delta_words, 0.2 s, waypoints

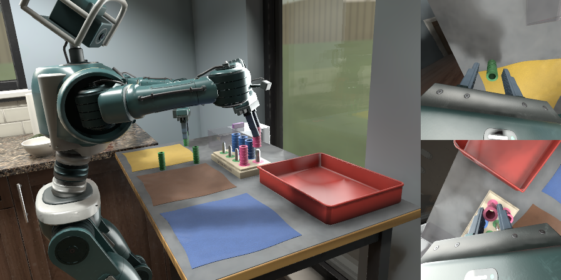R 133 272 1040, 29 95 -12, -36 0 -93, 27. L -128 356 1390, 1 100 1, -3 1 -100, 51. Base. Camera 406, -2 27 96, 100 6 0

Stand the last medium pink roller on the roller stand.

R down 2 tipaway 0 close 3 L right 0 B500500500
